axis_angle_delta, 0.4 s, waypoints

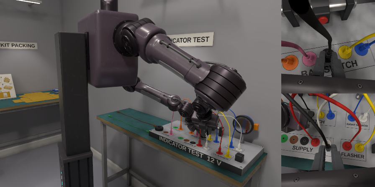R 478 -182 946, 55 28 -79, 43 -90 -2, 12. L 592 -49 855, 62 -3 -78, -3 -100 1, 12. Base. Camera -244 -800 1316, 48 85 -21, 87 -49 1

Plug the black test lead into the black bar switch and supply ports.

right position: -0.1 0.0 0.1; gripper: 0.0
left position: 0.0 0.1 0.0; rotation: -0.29 0.95 0.15 0.3; gripper: 2.7
base: 0.0 0.0 0.0
